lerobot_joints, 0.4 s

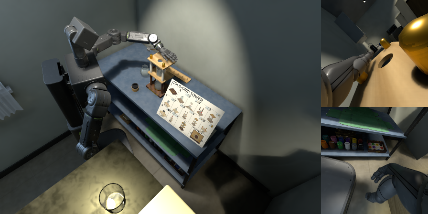R joints -37 23 -13 59 -34 9 87, 52 -296 476, -18 36 -91, 91 -28 -29, 34, tips 12 16 105, 20 63 105, 6 62 105, -8 34 55, -18 33 50. L joints 82 39 -83 73 135 -44 -61, 625 85 1044, 16 -43 -89, -29 84 -46, 24, tips 47 -87 62, 22 -120 82, 3 -128 85, -15 -121 81, -34 -103 71. Torso joints 730. Base. Camera 47 -923 1952, 30 55 -78, 90 -43 4
{"right_j1.pos": -37.1, "right_j2.pos": 22.8, "right_j3.pos": -13.0, "right_j4.pos": 58.8, "right_j5.pos": -34.2, "right_j6.pos": 9.3, "right_j7.pos": 86.7, "right_grip.pos": 42, "right_thumb_x.pos": 12.3, "right_thumb_y.pos": 15.8, "right_thumb_z.pos": 104.7, "right_index_x.pos": 19.9, "right_index_y.pos": 62.6, "right_index_z.pos": 105.1, "right_middle_x.pos": 5.7, "right_middle_y.pos": 62.2, "right_middle_z.pos": 105.4, "right_ring_x.pos": -8.0, "right_ring_y.pos": 33.5, "right_ring_z.pos": 55.4, "right_little_x.pos": -17.7, "right_little_y.pos": 32.7, "right_little_z.pos": 50.0, "left_j1.pos": 81.8, "left_j2.pos": 39.4, "left_j3.pos": -82.8, "left_j4.pos": 73.0, "left_j5.pos": 135.3, "left_j6.pos": -44.2, "left_j7.pos": -61.0, "left_grip.pos": 30, "left_thumb_x.pos": 46.7, "left_thumb_y.pos": -87.2, "left_thumb_z.pos": 62.3, "left_index_x.pos": 22.5, "left_index_y.pos": -120.3, "left_index_z.pos": 81.5, "left_middle_x.pos": 3.3, "left_middle_y.pos": -128.3, "left_middle_z.pos": 85.3, "left_ring_x.pos": -14.8, "left_ring_y.pos": -121.5, "left_ring_z.pos": 81.5, "left_little_x.pos": -33.9, "left_little_y.pos": -103.0, "left_little_z.pos": 71.1, "t1.pos": 730.1, "forward.pos": 0.0, "left.pos": 0.0, "turn_left.pos": 0.0}

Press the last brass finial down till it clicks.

{"right_j1.pos": -37.4, "right_j2.pos": 23.1, "right_j3.pos": -13.2, "right_j4.pos": 59.4, "right_j5.pos": -34.2, "right_j6.pos": 9.0, "right_j7.pos": 87.0, "right_grip.pos": 42, "right_thumb_x.pos": 12.4, "right_thumb_y.pos": 15.9, "right_thumb_z.pos": 104.7, "right_index_x.pos": 19.8, "right_index_y.pos": 61.9, "right_index_z.pos": 105.1, "right_middle_x.pos": 5.7, "right_middle_y.pos": 62.2, "right_middle_z.pos": 105.4, "right_ring_x.pos": -8.0, "right_ring_y.pos": 33.3, "right_ring_z.pos": 55.8, "right_little_x.pos": -17.4, "right_little_y.pos": 32.7, "right_little_z.pos": 49.6, "left_j1.pos": 83.1, "left_j2.pos": 39.6, "left_j3.pos": -82.3, "left_j4.pos": 73.3, "left_j5.pos": 135.3, "left_j6.pos": -45.0, "left_j7.pos": -59.5, "left_grip.pos": 30, "left_thumb_x.pos": 46.2, "left_thumb_y.pos": -87.3, "left_thumb_z.pos": 62.3, "left_index_x.pos": 22.4, "left_index_y.pos": -120.9, "left_index_z.pos": 81.2, "left_middle_x.pos": 3.3, "left_middle_y.pos": -128.3, "left_middle_z.pos": 85.3, "left_ring_x.pos": -14.8, "left_ring_y.pos": -121.5, "left_ring_z.pos": 81.4, "left_little_x.pos": -33.9, "left_little_y.pos": -103.2, "left_little_z.pos": 71.9, "t1.pos": 729.1, "forward.pos": -0.1, "left.pos": 0.0, "turn_left.pos": 0.0}
